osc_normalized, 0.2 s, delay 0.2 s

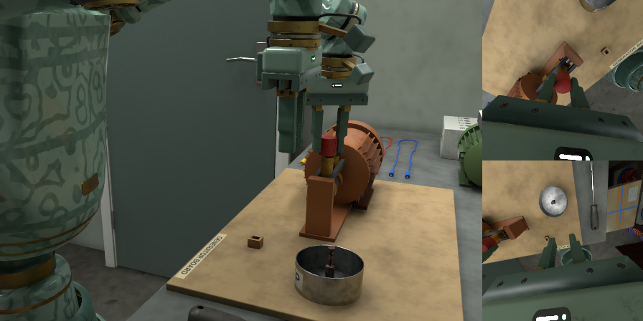R 494 -106 230, 0 0 -100, -25 -97 -1, 26. L 553 92 174, -1 0 -100, -97 -23 1, 29. Base. Camera 507 -704 383, -13 95 -29, 99 14 1

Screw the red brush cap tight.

[-0.002, 0.000, -0.001, 0.000, 0.000, 0.000, 0.53, 0.004, -0.001, -0.017, 0.000, 0.000, 0.000, 1.00, 0.000, 0.000, 0.000]
